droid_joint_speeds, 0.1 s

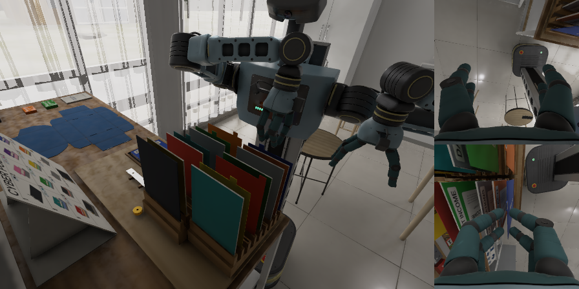R joints 114 3 -80 95 -72 100 106, 341 75 272, 12 -3 -99, -97 19 -13, 8, tips 19 -12 131, 19 12 131, -19 12 131, -19 -12 131. L joints 130 91 -96 141 -63 111 -35, 273 300 233, 0 0 -100, 0 -100 0, 112, tips 19 66 131, 19 -66 131, -19 -66 131, -19 66 131. Torso joints 633. Base. Camera 854 209 576, -72 -42 -55, -53 85 5

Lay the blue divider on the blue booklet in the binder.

[-0.13, -0.10, -0.16, 0.01, -0.15, -0.15, 0.02, 0.93, 0.000, 0.000, 0.000, 0.000, 0.000, 0.000, 0.000, 0.000, 0.000, 0.000, 0.000, 0.000, 0.00, 0.01, 0.00, 0.00, 0.00, 0.00, -0.01, 0.00, 0.000, 0.000, 0.000, 0.000, 0.000, 0.000, 0.000, 0.000, 0.000, 0.000, 0.000, 0.000, 0.000, 0.000, 0.000, 0.00]
